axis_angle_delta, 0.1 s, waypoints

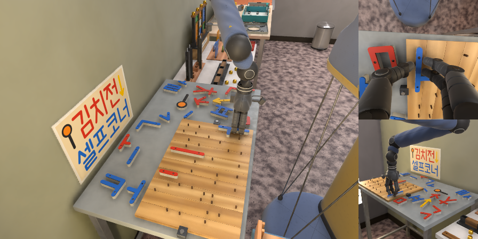R 464 -133 44, 3 6 -100, 32 94 7, 18, tips 0 -20 177, 15 21 178, -15 20 178. Base. Camera 685 655 724, 4 -78 -62, -100 0 -5

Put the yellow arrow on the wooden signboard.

position: 0.0 -1.7 2.0; rotation: -0.69 0.45 0.57 0.8; gripper: 2.0; thumb: 0.0 -0.1 0.0; index: 0.0 0.0 0.0; middle: 0.0 0.1 0.0
base: 0.0 0.0 0.0
